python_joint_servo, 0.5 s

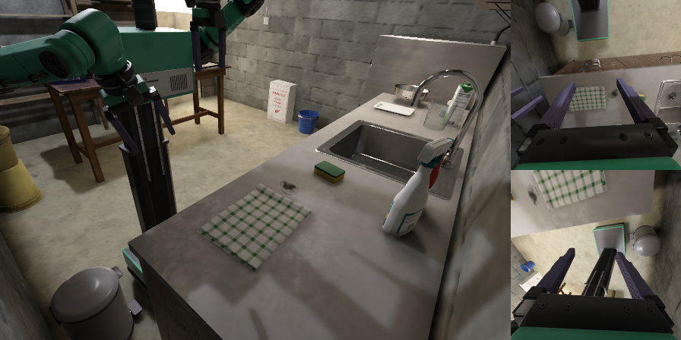R joints 91 73 -79 93 -68 98 42, 405 -230 1146, -7 35 -93, -31 -90 -31, 80. L joints 139 27 -106 93 -47 97 -118, 331 21 1270, 0 0 -100, 0 100 0, 80. Torso joints 850. Camera 923 -504 1411, -52 67 -53, 77 64 5
right.servo_j([1.596, 1.273, -1.380, 1.629, -1.187, 1.711, 0.729])
right.gripper.move(0.080)
left.servo_j([2.429, 0.470, -1.843, 1.614, -0.816, 1.697, -2.056])
left.gripper.move(0.080)
torso.move(0.850)

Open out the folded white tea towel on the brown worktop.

right.servo_j([1.903, 1.106, -1.686, 1.586, -1.209, 1.701, 1.454])
left.servo_j([2.431, 0.469, -1.842, 1.611, -0.813, 1.700, -2.057])
torso.move(0.849)
